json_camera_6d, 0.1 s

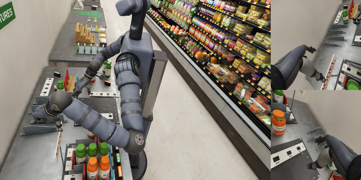R -358 40 1136, -16 80 58, -70 33 -63, 85, tips 15 -3 124, 24 96 126, 7 97 125, -10 40 66, -21 39 60. L -372 145 732, -16 80 58, 88 38 -28, 96, tips 15 12 123, 23 -106 124, 6 -106 125, -10 -40 66, -21 -39 59. Base. Camera 921, 16 -79 -59
{"right": {"position": [-0.358, 0.040, 1.136], "rotation": [0.696, 0.508, -0.507, -0.700, 0.327, -0.634], "gripper": 0.085, "thumb": [0.015, -0.003, 0.124], "index": [0.024, 0.096, 0.126], "middle": [0.007, 0.097, 0.125], "ring": [-0.010, 0.040, 0.066], "little": [-0.021, 0.039, 0.060]}, "left": {"position": [-0.372, 0.145, 0.732], "rotation": [0.439, -0.474, 0.763, 0.885, 0.375, -0.276], "gripper": 0.096, "thumb": [0.015, 0.012, 0.123], "index": [0.023, -0.106, 0.124], "middle": [0.006, -0.106, 0.125], "ring": [-0.010, -0.040, 0.066], "little": [-0.021, -0.039, 0.059]}, "base": [0.000, 0.000, 0.000]}

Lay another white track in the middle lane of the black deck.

{"right": {"position": [-0.389, -0.005, 1.126], "rotation": [0.595, 0.554, -0.583, -0.788, 0.257, -0.560], "gripper": 0.084, "thumb": [0.015, -0.004, 0.124], "index": [0.024, 0.096, 0.125], "middle": [0.006, 0.096, 0.125], "ring": [-0.010, 0.040, 0.066], "little": [-0.021, 0.039, 0.060]}, "left": {"position": [-0.372, 0.145, 0.732], "rotation": [0.439, -0.474, 0.764, 0.885, 0.375, -0.276], "gripper": 0.096, "thumb": [0.015, 0.012, 0.123], "index": [0.023, -0.106, 0.124], "middle": [0.006, -0.106, 0.125], "ring": [-0.010, -0.040, 0.067], "little": [-0.021, -0.039, 0.059]}, "base": [0.000, 0.000, 0.000]}
